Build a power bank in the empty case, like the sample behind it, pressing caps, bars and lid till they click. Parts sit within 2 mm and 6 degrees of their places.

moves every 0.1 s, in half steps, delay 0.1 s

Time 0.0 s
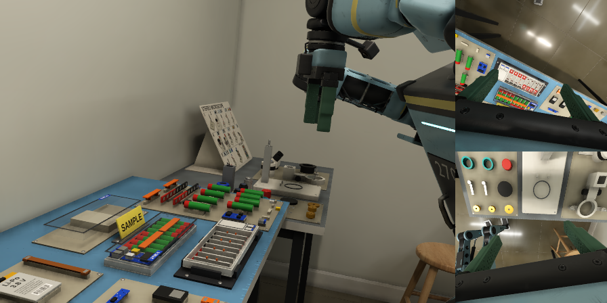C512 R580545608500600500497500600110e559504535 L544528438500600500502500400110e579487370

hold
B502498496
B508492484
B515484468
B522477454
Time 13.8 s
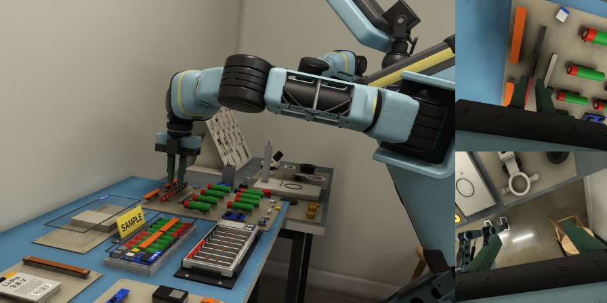C512 R618545662500600501538500593110e569504604 L473584522499600500597501475017e512514458

L500518500
L500514500
L502508499
L500504500
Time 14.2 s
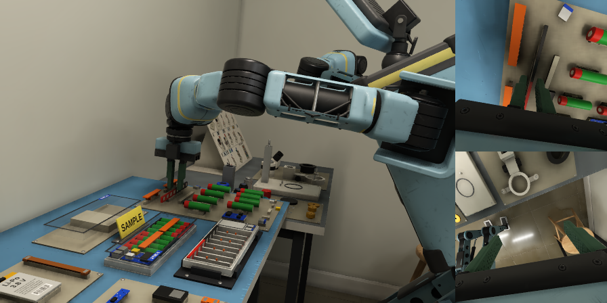C512 R618545662500600501538500593110e569504604 L473588522499600500597501475017e512516458

L500502500
hold
L500500500500500500483
L500500500
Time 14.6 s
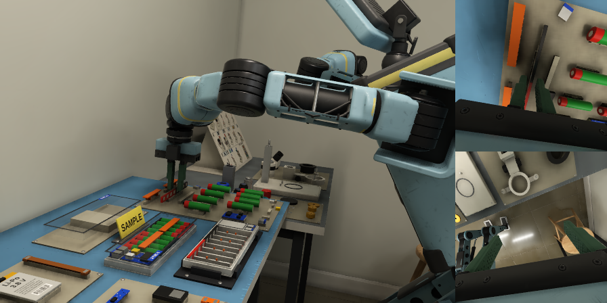C512 R618545662500600500538500593110e569504604 L473588522499600500597501475017e512516458

hold
hold
hold
hold
L500484500500492500500
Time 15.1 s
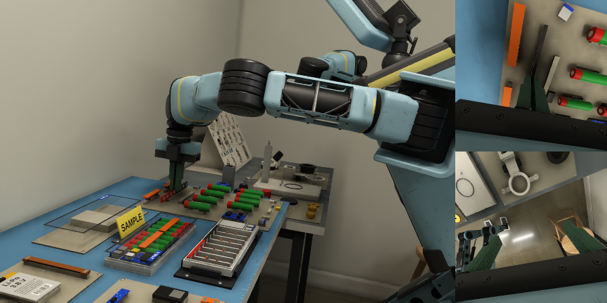C512 R618545662500600501538500593110e569504604 L473588522499600500597501475004e512516458

L503466492500478500500
Re500500500 L514452469500454500500e505460463
L527452444500430500500e508454437
L536464424502416499500e514460415
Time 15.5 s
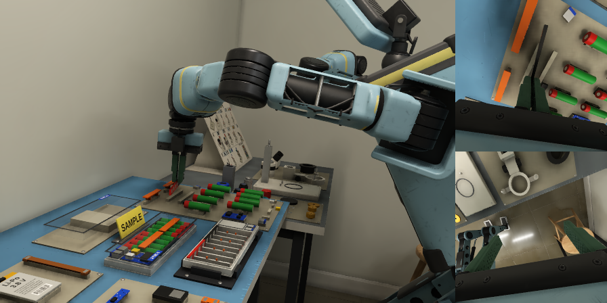C512 R618545662500600500538500593110e569504604 L475580518499600500600501501004e512511454

L543482412501412497500
L545492407499410498500
L545498407499408498500
L545500407500408500500
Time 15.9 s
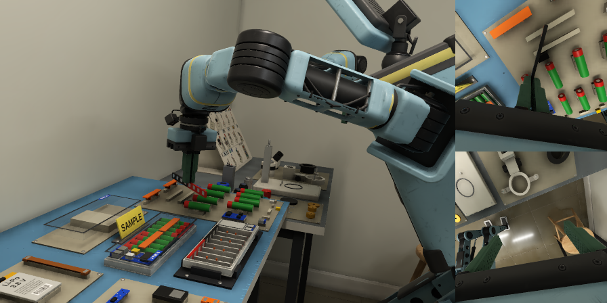C512 R618545662500600500538500593110e569504604 L485577498499600500578501563004e516504434

L545500407500410500500
L545500407499410498500
L545500407499410498500
L545500407501410497500e560544405
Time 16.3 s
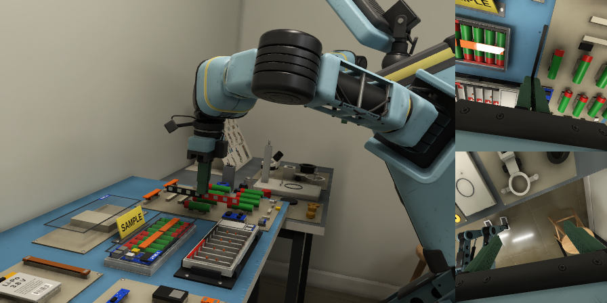C512 R618545662500600500538500593110e569504604 L495577478499600500520500598004e525505412

L545500407499408498500e565552411
L544500405499408498500e574546418
L544500409500410500500e582542425
L542500415500416500500e583544436
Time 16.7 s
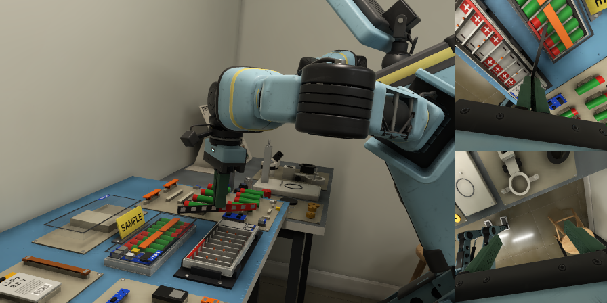C512 R618545662500600500538500593110e569504604 L505577457499600501452499588004e541515392

L540502420499422498500
L534504430499430498500
L528508441499440498500
L522518457499452498500
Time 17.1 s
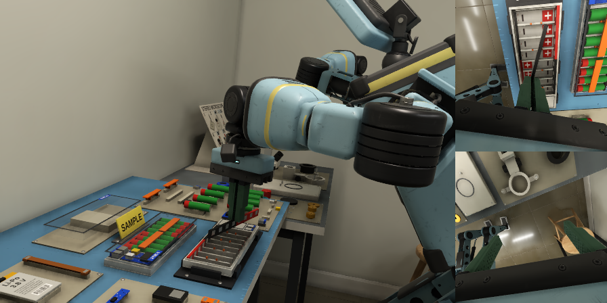C512 R618545662500600500538500593110e569504604 L514578441500600501412499548004e559525380

L514526472500462500500
L507526486500478500500
L502520495500490500500
L500510500
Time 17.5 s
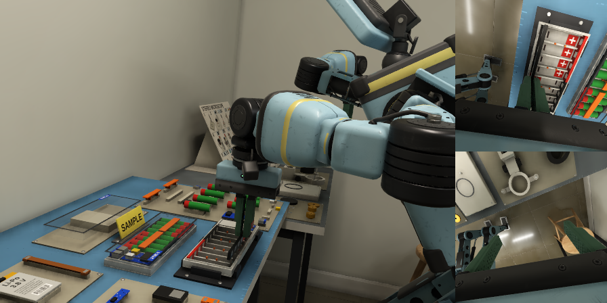C512 R618545662500600500538500593110e569504604 L517583435500600501403500525004e567529377

hold
hold
L500508500
L500518500
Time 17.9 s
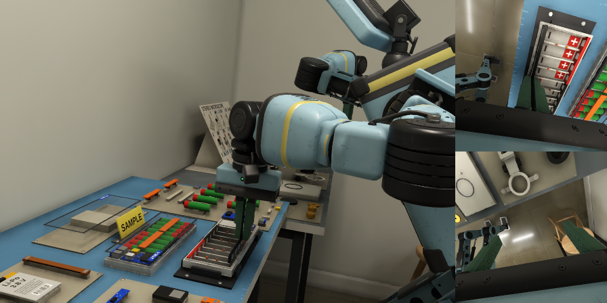C512 R618545662500600501538500593110e569504604 L517584435500600501403500525004e567529377

L499520498
L500516500
L500510500
L500506500
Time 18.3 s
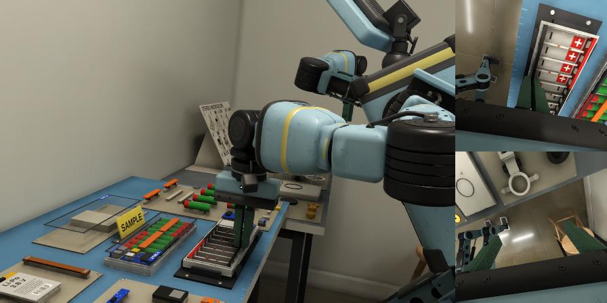C512 R618545662500600501538499593110e569504604 L517587435500600501403500525004e567529377

hold
hold
hold
L500500500499500498510
hold
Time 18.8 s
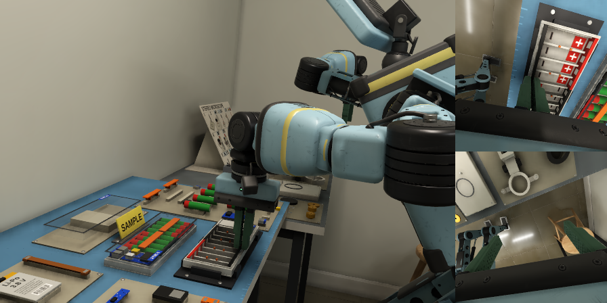C512 R618545662500600501538499593110e569504604 L517588435500600501403500525004e567529377

hold
hold
L500490500
L499474503501500502500
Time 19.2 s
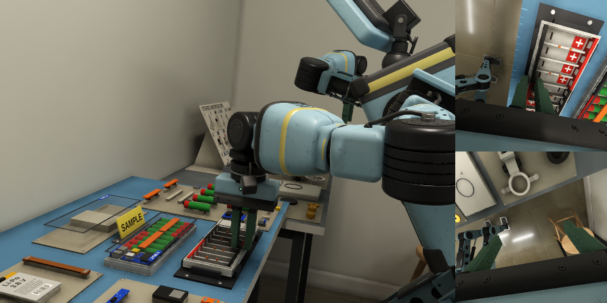C512 R618545662500600501538499593110e569504604 L517588435501600500403501525014e567529377

L492464521501500502540
L478464554500500500540
L463476583500500500540
L456490601500500500540
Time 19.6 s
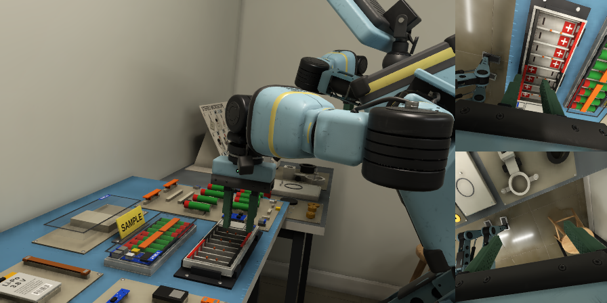C512 R618545662500600501538499593110e569504604 L513580443500600500403499525041e561526379

L452498608500500500527
L453500609e399452588
L454500607500500500500
L457498603
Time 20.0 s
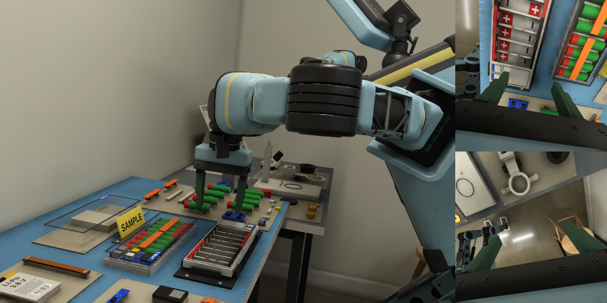C512 R618545662500600501538499593110e569504604 L503580466500600500403500525075e537516395

L460500595
L463500583
L470502569
L476506557
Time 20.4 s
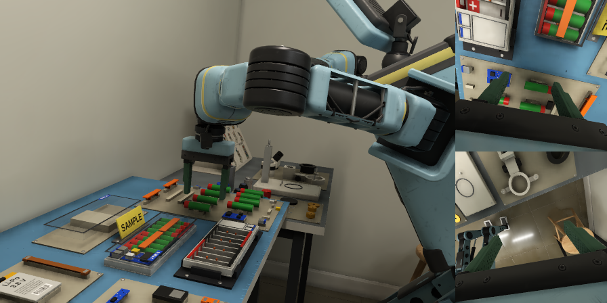C512 R618545662500600501538499593110e569504604 L494580486500600500403500525075e523511415

L483510541
L490516522
L496516506
L498512501
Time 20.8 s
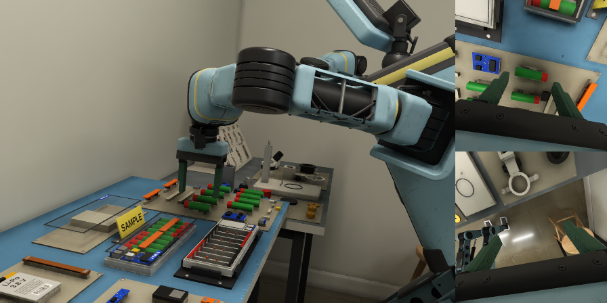C512 R618545662500600501538499593110e569504604 L491582494500600500403500525075e518511424

L500506500
hold
hold
hold
L499510498
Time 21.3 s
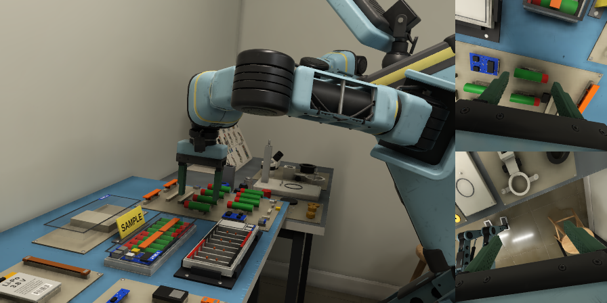C512 R618545662500600500538500593110e569504604 L491584494500600500403500525075e518512424

L500518500e498502505
L500518500e498500505
L500512500
L500510500
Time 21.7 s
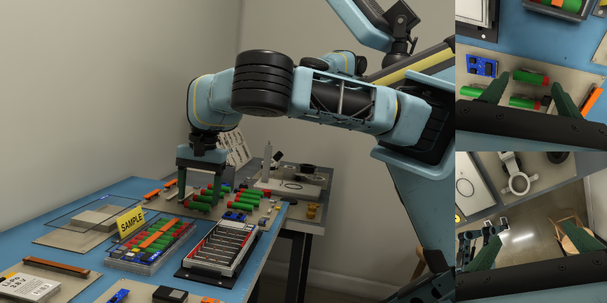C512 R618545662500600500538500593110e569504604 L491586494500600500403500525075e518513425

hold
L500502500
L500500500498500501484
hold
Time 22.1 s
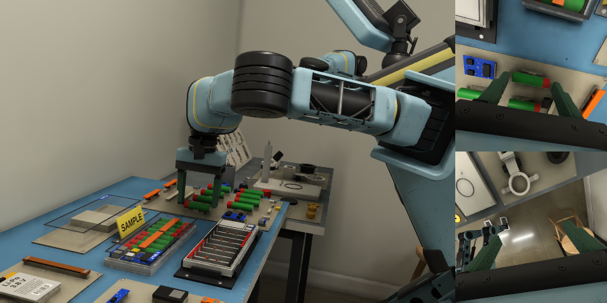C512 R618545662500600501538499593110e569504604 L491588494500600500403500525075e518513425

hold
hold
L500498500
L501482497
L501464488
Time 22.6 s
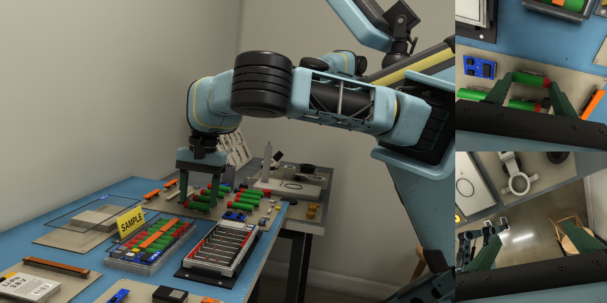C512 R618545662500600501538500593110e569504604 L491588494499600499403499525064e517513425

L505452458
L513450423
L516464396
L517482382
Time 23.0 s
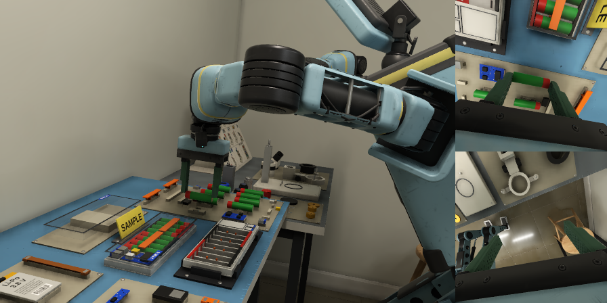C512 R618545662500600500538500593110e569504604 L492578485499600500403499525064e522510415

L518496380499500498500e569522407
L520500381e578522411
L519500379
L518500380
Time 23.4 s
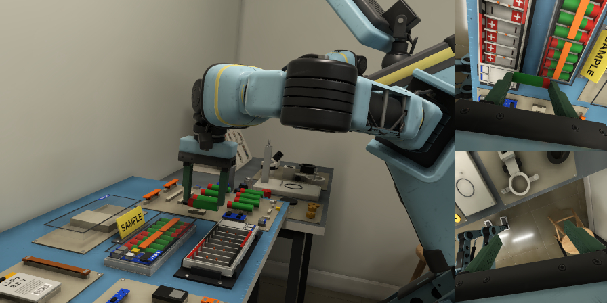C512 R618545662500600500538500593110e569504604 L497576459500600500403500525064e538515394

L516500387
L517500393
L514500406
L512504420
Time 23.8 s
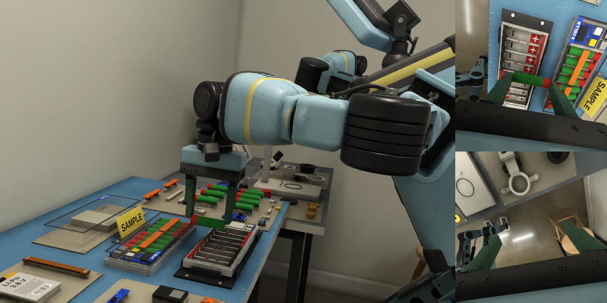C512 R618545662500600500538500593110e569504604 L501576433500600500403500525064e557524381

L508514441
L505522458
L503524479
L501522493
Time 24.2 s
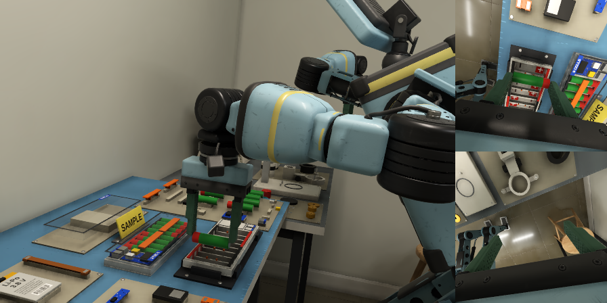C512 R618545662500600500538500593110e569504604 L503579419500600500403500525064e567528377

hold
hold
hold
L500510500
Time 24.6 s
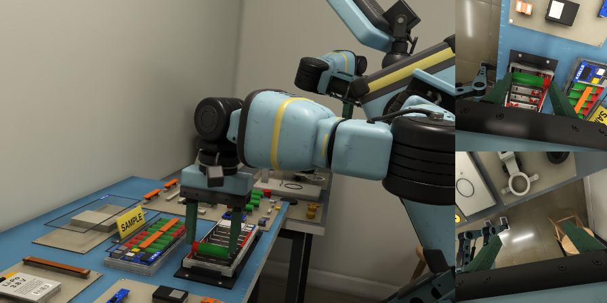C512 R618545662500600500538500593110e569504604 L503582418500600499403500525064e567529376

L500520500
L500522500
L500516500
L500512500
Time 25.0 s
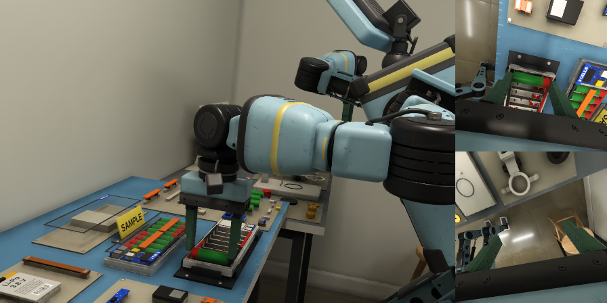C512 R618545662500600501538499593110e569504604 L503585418500600499403500525064e567529376

L500508500
L500504500
hold
hold
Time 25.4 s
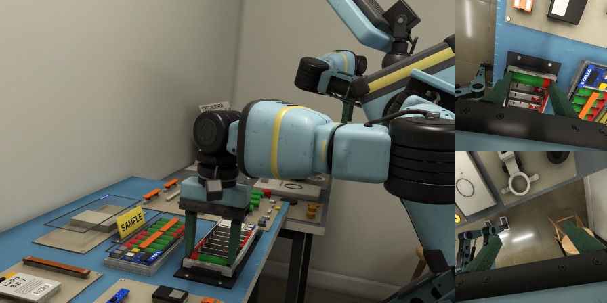C512 R618545662500600501538499593110e569504604 L503587418500600499403500525064e567529376

L500500500500500500510
L500500500500500500507
hold
hold
